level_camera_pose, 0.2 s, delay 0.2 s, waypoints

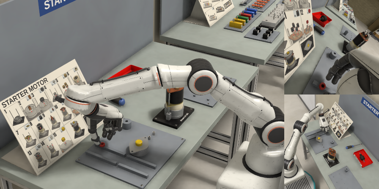R -151 1040 1409, 0 100 1, 58 0 82, 32, tips 21 40 176, 33 92 178, 9 93 178, -14 57 92, -30 55 83. Base. Camera 1109, 0 51 86, 100 0 0
R462760602500600501558500582032t500500500i500500500m500500500r500500500l500500500 B500500500

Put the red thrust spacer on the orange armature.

R461767605500600501558500582032i500501501r500500502l500500501
